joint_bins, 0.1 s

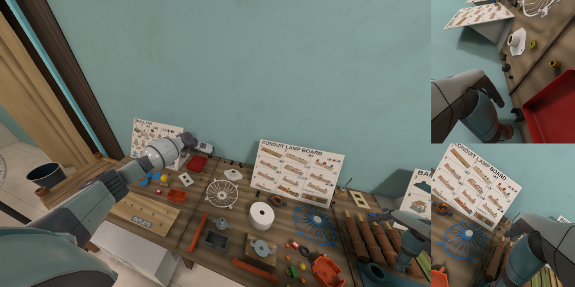R joints 76 93 -86 131 47 -49 55, 489 -429 1020, 0 -1 -100, 100 0 0, 119, tips 21 -14 152, 30 130 154, 6 130 154. L joints 53 41 -44 66 87 -42 -94, 869 353 870, 61 13 -78, -20 98 0, 24, tips 22 -27 153, 23 -89 154, 9 -54 93. Torso joints 556. Base. Camera 128 29 1551, 76 27 -60, 34 -94 0

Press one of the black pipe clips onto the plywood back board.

128 128 128 128 128 128 128 255 128 128 128 128 128 128 128 128 128 128 128 128 128 128 128 128 52 128 128 128 128 128 128 128 128 128 128 128 128 128
